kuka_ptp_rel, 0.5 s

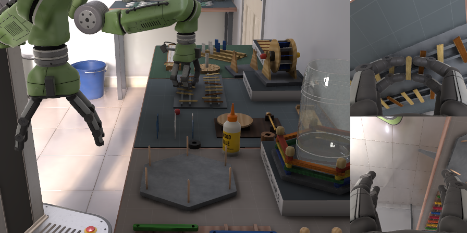R joints 30 -10 78 43 124 143 67, 461 -417 129, 0 0 -100, 89 45 0, 126, tips 18 -74 147, 18 74 147, -18 74 147, -18 -74 147. L joints 10 -14 53 64 46 -128 -59, 475 264 11, 0 0 -100, 10 100 0, 13, tips 19 15 130, 18 -15 130, -18 -14 130, -18 15 131. Torso joints 718. Base. Camera 951 -1079 503, -33 86 -39, 93 35 -1

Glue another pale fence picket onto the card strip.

L: PTP_REL {A1 0.05, A2 0.00, A3 -0.07, A4 0.01, A5 -0.05, A6 0.10, A7 -0.11}
L: GRIP(2.3)
L: SET_thumb({thumb_x 0.0, thumb_y -4.7, thumb_z -0.1})
L: SET_index({index_x 0.0, index_y 5.9, index_z 0.0})
L: SET_middle({middle_x 0.0, middle_y 7.0, middle_z 0.0})
L: SET_ring({ring_x 0.0, ring_y -6.7, ring_z -0.1})
